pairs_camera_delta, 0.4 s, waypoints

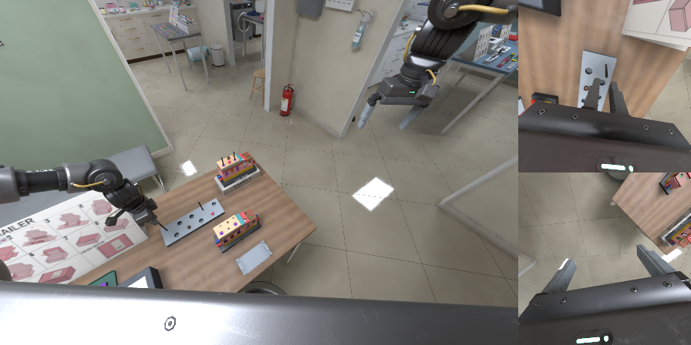R 358 -140 500, 0 62 78, -100 -3 3, 110. L -427 194 706, 0 62 78, -57 -64 51, 18. Base. Camera 1620, 0 -62 -78

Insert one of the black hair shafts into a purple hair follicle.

R: position x=+1 y=+0 z=+1 | L: position x=-4 y=+51 z=+65 rotation rx=+0.0 ry=-0.3 rz=+0.1 | base forward=+0 left=+0 turn_left=+0.0
